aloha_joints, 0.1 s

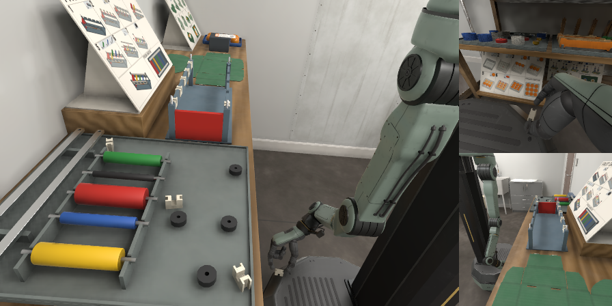R joints 92 -1 53 40 -83 -90, 209 -159 298, 7 53 -85, 99 -14 0, 26, tips 20 25 149, 20 88 150, 8 53 89, -13 48 80. Torso joints 411. Base. Camera 485 516 1268, -4 -83 -55, -100 0 8
[1.614, -0.015, 0.933, 0.701, -1.449, -1.563, 0.23, 0.020, 0.025, 0.149, 0.020, 0.088, 0.150, 0.008, 0.053, 0.089, -0.013, 0.048, 0.080, 0.411, 0.000, 0.000, 0.000]

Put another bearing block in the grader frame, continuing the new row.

[1.616, 0.038, 0.805, 0.709, -1.421, -1.596, 0.23, 0.020, 0.025, 0.149, 0.020, 0.088, 0.150, 0.008, 0.052, 0.090, -0.014, 0.049, 0.079, 0.411, 0.000, 0.000, 0.000]
